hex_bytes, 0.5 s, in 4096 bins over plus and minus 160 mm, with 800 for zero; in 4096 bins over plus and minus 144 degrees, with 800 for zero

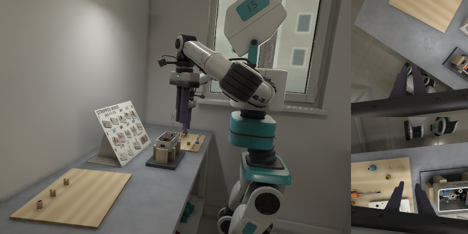R 84 341 1413, -1 100 0, -47 -1 -88, 32. L 31 179 867, -1 100 0, -48 0 88, 15. Base. Camera 486, 1 20 98, 100 -6 0

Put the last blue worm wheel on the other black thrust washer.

86729BA1180180089EC02800800800800800800E21800800800
